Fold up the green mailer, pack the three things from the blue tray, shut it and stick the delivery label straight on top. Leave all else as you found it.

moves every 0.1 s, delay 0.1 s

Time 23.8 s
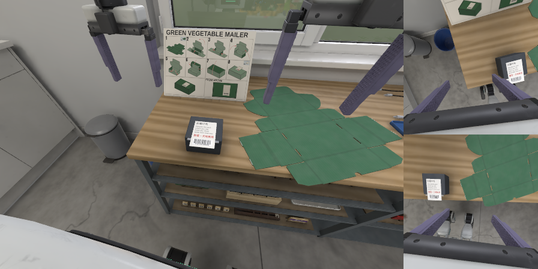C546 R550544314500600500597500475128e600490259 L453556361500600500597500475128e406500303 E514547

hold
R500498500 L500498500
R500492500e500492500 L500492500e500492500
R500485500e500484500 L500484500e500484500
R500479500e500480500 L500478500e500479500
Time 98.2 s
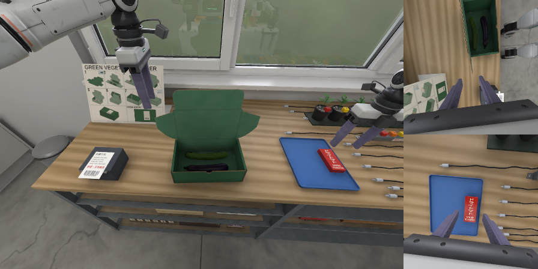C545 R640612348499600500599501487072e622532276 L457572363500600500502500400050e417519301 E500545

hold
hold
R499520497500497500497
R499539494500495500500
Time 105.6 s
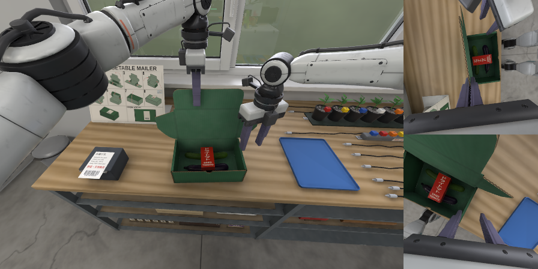C545 R545603341500600500594500535055e601518293 L497574363500600500502500400003e452520304 E500545

R510498501500491500500 L499502494512500500500
R511497500500490500500 L499503492515500500500
R513497500500488500500 L499503490519500500500
R514496500500487500500 L499504489523500501500e468488492
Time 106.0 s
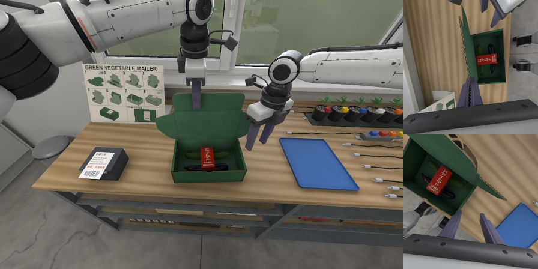C545 R550602341500600500588500548055e604519291 L497574360499598520502520402002e436517304 E500545

R516496500500485500500 L499505491528500501500e475487491
R519495500500483499500 L499506493532500501500e483489493
R520495501500481499500 L499506496533500501500
R519495504500480500500 L499507499533501502500
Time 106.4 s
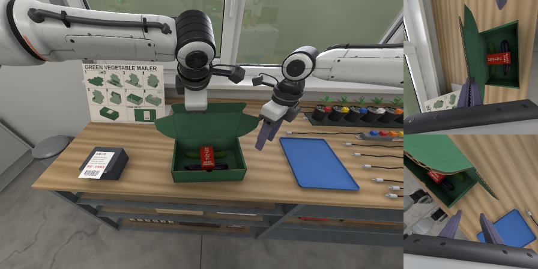C545 R557599341500600500574500567055e609520288 L497575355498582558502558419002e425511301 E500545

R517495507500481501500 L500507501533501502500
R514495510500482501500 L500508502533500501500
R510496514500483501500 L500508502531500501500
R506496517500485501500 L500508503529500501500
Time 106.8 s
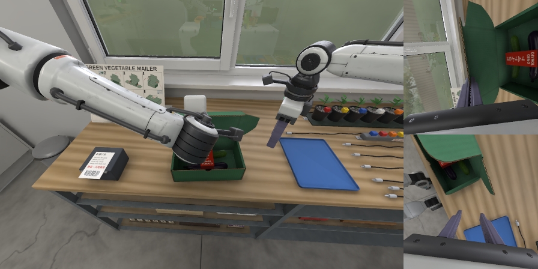C545 R565597343499600500551500586055e612521285 L497577355498541591501591459002e432515303 E500545

R502496522501486501500e489499509 L500507503525500501500e534526506
R499497526501487502500e485500512 L501506503519500501540
R497496530501487502500e482504515 L501504502510500501540
R496496532501486502500e479505516 L500502502500500500540
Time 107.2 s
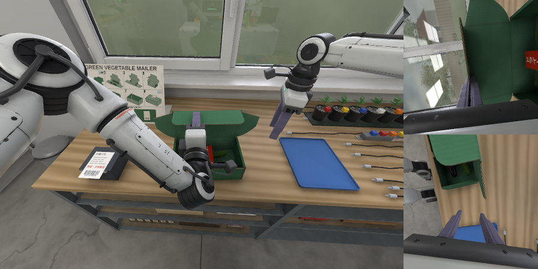C545 R566595353496600500531501595055e608521289 L497579355498501600500600499002e447526306 E500545

R497496532501486503500e476505517 L498499506485499500540
R497496532501486503500e473506517 L496496509472499500540
R496495533502486502500 L492494507469500499520
R496495531502487502500 L486494505472501499500
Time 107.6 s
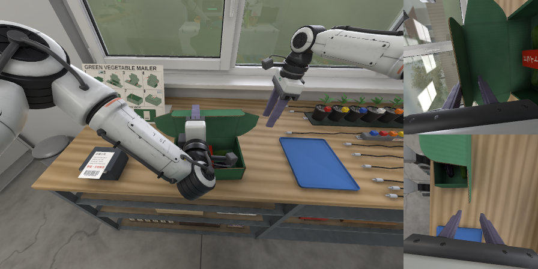C545 R565593366492600499510502599055e597524297 L496578358497520598500598480043e440519305 E500545

R498498519501492501500 L472496502481501499500
L458497500488500499500
L451499499491500500500e447491478
L450501499490500500495e448492473
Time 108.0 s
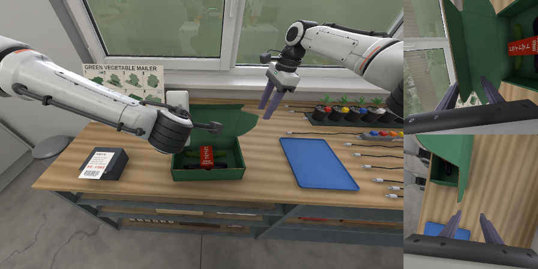C545 R563592375490599499497501600055e586527302 L484576359498549587501587451061e418511298 E500545

L450505499484500499500e448495468
L451510498476501498500e452497465
L454512499472502497500
L461513502471502497500
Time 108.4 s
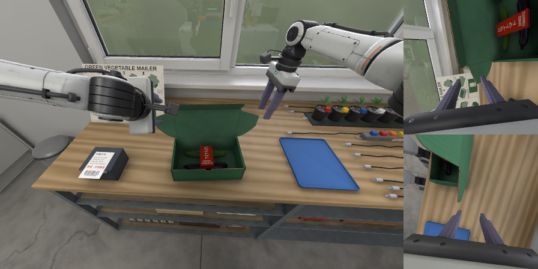C545 R564592375490599499498500600055e587527302 L462578358500569572502572431056e395508285 E500545

L477515510471502497500
L492518518473501497500
L500518521476501497500
L501515518480501498500
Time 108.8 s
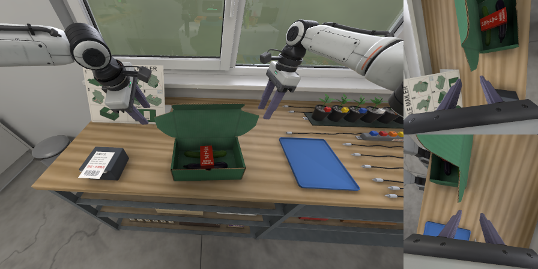C545 R564592375490599500498500600055e587527302 L451585363506593537503536407056e394511286 E500545

L500511515484501498500
L500510515486500498500
L500510516486500499500
L501507511490500499500
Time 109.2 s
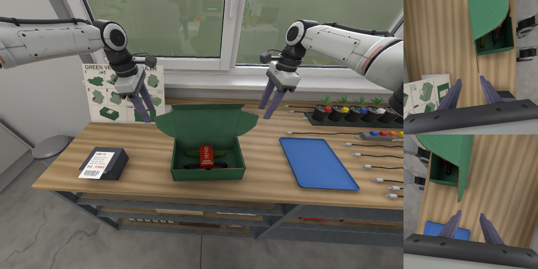C545 R564592375490600500498500600055e587527302 L451590370510599509502509400056e409519298 E500545

L500503505
hold
hold
hold
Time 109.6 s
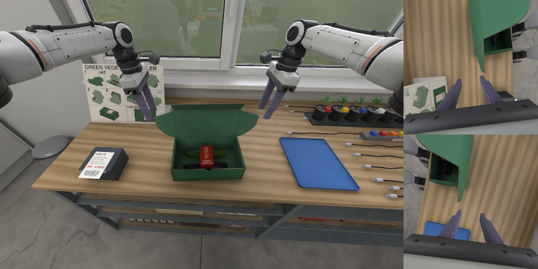C545 R564592375490599500498500600055e587527302 L452592372511599500502500400056e418523302 E500545

hold
hold
L499499500
hold
hold
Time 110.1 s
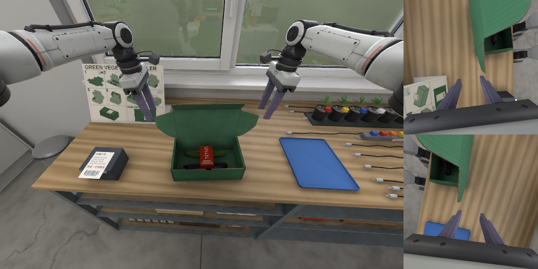C545 R564592375490599500498500600055e587527302 L451592372510599501502500400056e417523302 E500545

R498500500
R490500499 L503499498
R482500498 L506499497
R484500498 L508500498
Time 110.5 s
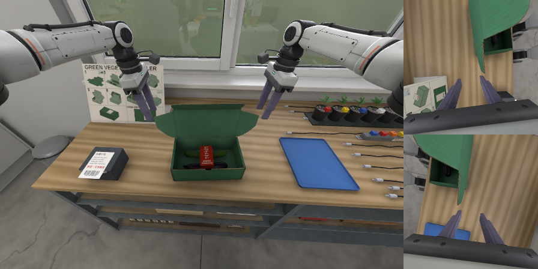C545 R561592374490599499498500600055e586527302 L452592372510599501502500400056e417523302 E500545

R489500499 L509500499
R494500496 L506500495e500495500
R495500490 L505500490e493492496
R494500483 L507500483
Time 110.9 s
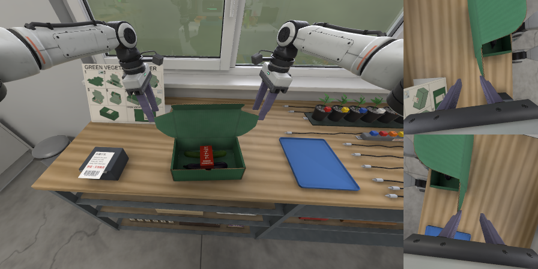C545 R557592373491600500498500600055e586526302 L454592370510600501502500400056e417521302 E500545

R492500478e522492489 L509500479
R488499476 L513500477
R484499476 L517500477
R480499478 L521500479
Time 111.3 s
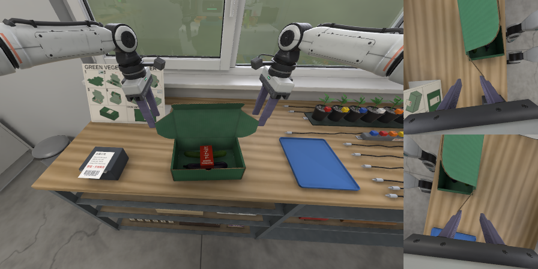C545 R554592364491600500497500600055e594523298 L458592361510600501502501400056e411518299 E500545

R478500481 L524500482499499499500
R472500485 L529500486e509494502
R469500489 L531501490e514494504
R476501493500500501500 L524501495
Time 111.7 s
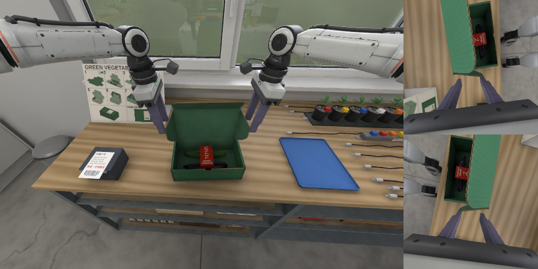C545 R544592356490600500498500600055e596522296 L469592354510599501502500400056e412516298 E500545

R487502495501500501500 L513502496501500500500
R494503491505499501500 L507504492505500499500
R495506485509499502500 L507506485509501499500
R496511478513499502500e529495481 L506510479514501499500
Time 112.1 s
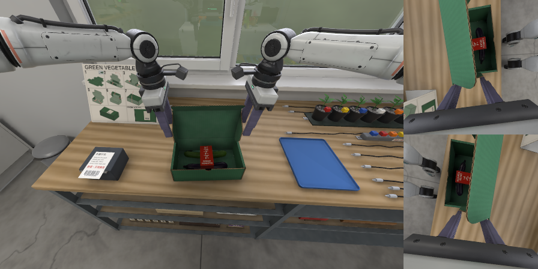C545 R540593353491599506499494600055e597521296 L473594351508599506504505400056e413514298 E500545

R496516473515498502500 L506514474516502499500
R496522470512498502500 L506520471513502498500
R496526471507498502500 L506524472507502498500e491498494
R496528475499497502500 L506527475500502498500e497504500
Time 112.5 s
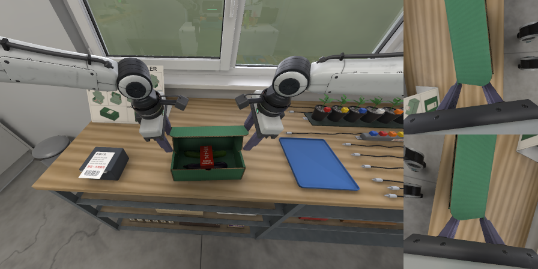C545 R540600342491596526499474597055e609520288 L473600341508596526504526404056e405510293 E500545

R496528479492497501500 L506528480493502498500e500511505
R496527485487498501500 L505526485487503498500
R497522490485498501500 L503522490485503498500
R506513495490498501500 L494512495490502498500
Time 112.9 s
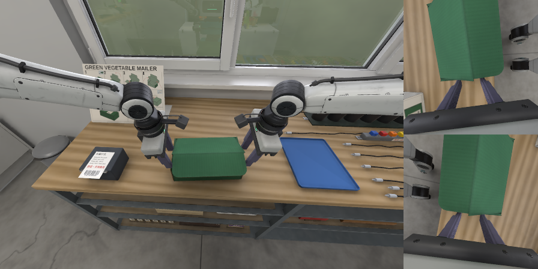C545 R540611334491599514499486599055e610524288 L473611333508599515504515401056e405513294 E500545

R516504499 L485503498
R515500500 L486500499
L494500499
R501500500
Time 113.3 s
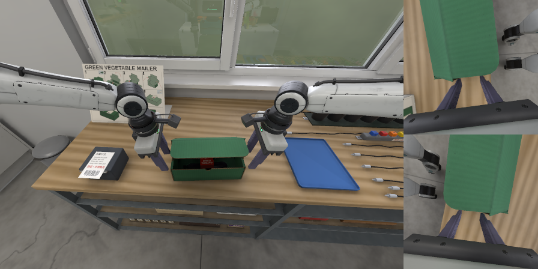C545 R545613333489599509498491600055e612527287 L469613332510599509503509400056e401517293 E500545

hold
hold
hold
R503475504498500498525e496485500 L497504521493488494460
R505449507496500495500e489472502 L494508542486476488460
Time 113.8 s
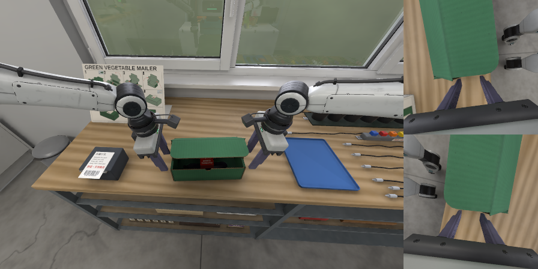C545 R545613333490599508498491600055e612527287 L469613331510599509503509400056e401517293 E500545

R504440509495500494500 L493510550484472485460
R502445507495500494500 L494509549484472486460
R490461503496500495500 L495507545486474488478e519530514
R476478500 L497506540488476489500e523525513
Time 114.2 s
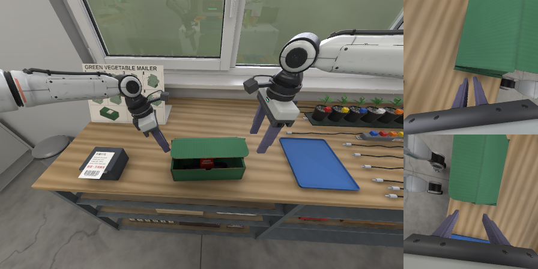C545 R547589336497600502497498600080e607516288 L466616351529596493540482410016e404530298 E500545

R464488498499500498500 L502507536488476488500
R451495497e463491517 L512510531487473487500
R442500495e456493518 L525512523486471487500
R439501495e453496516 L539514512485471486500
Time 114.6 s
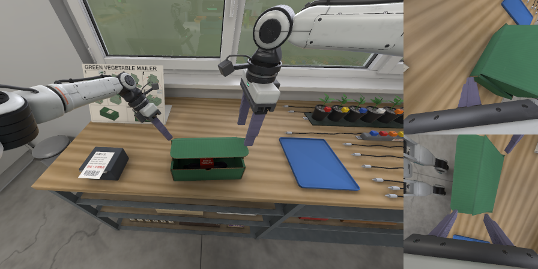C545 R531583336500600500497500600080e593511294 L468620367549586489563456437000e416543303 E500545

R440505495e452500514 L548515503485471486500e502529497
R443512496e453505512 L550515501484471486500e497530493
R455514497e463507508 L546514499485475487500e499528493
R478508499 L539514496489483490500e500522493
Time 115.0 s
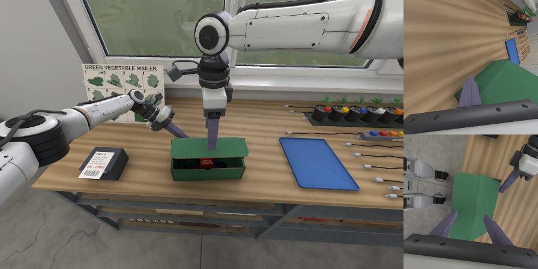C545 R505585334501600500497500600080e571511301 L487626369570572496570431481000e421556303 E500545

L527510496494490494500e499514494
R501499500 L513504498498495498500
hold
hold
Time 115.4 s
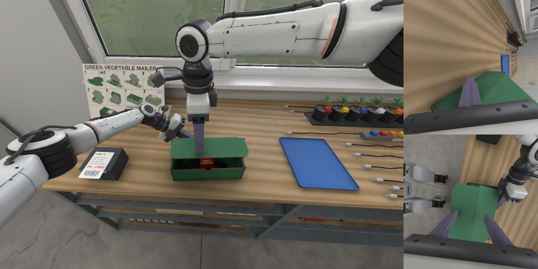C545 R499587333501600500497500600080e566512302 L500630368577564502564423502000e421563301 E500545

hold
R501509497
R501517495
R501517498
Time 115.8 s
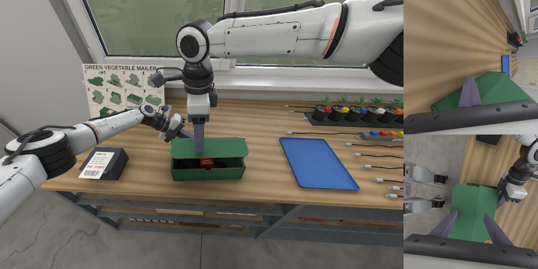C545 R499588333500600500497500600080e567512302 L500630368577564502564423502000e421562301 E500545

R500515502
R500517503501500500500
R500520504502500500500
R500520506504500501500e500503501
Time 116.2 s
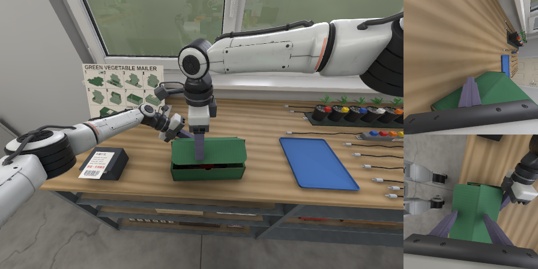C545 R499596333500600500497500600080e567516303 L499630368577564502564423502000e421562301 E500545

R500518509507500501500e501500500
R500513513510500500500e501500500
R500509515511500500500e500497499
R499506516512500500500e500497499
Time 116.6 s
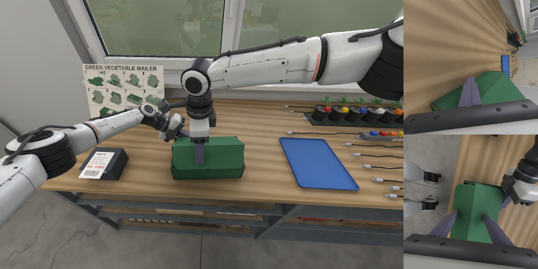C545 R499603336500600509497491600081e567517304 L499630368577564502564423502000e421562301 E500545

R499506514512500500500e500497499
R500510507508500501500e499499500
R500514501
R500517499500500500500
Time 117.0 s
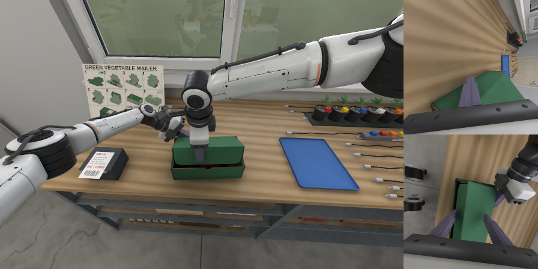C545 R499606340499597523497477597080e567516304 L499630368577564502564423502000e421562301 E500545

R500516499
R500510500500500500500
R500506500499500500497
R500504500499500500496
